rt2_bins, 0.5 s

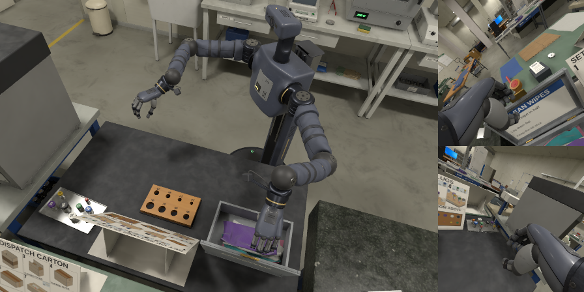R 715 -68 1073, 39 19 -90, 91 3 40, 30, tips 15 24 125, 21 69 126, 4 69 125, -12 70 122, -27 72 109. L 557 670 1146, 11 8 -99, -68 -72 -13, 30, tips 14 -24 124, 21 -69 125, 4 -69 125, -13 -69 121, -28 -71 109. Base. Camera 857 894 2005, -32 -55 -77, -90 43 6

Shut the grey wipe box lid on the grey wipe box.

0 128 128 128 128 128 128 177 128 128 128 128 128 128 128 128 128 128 128 128 128 128 128 162 149 124 122 140 131 177 128 128 128 128 128 128 128 128 128 128 128 128 128 128 128 128 128 128
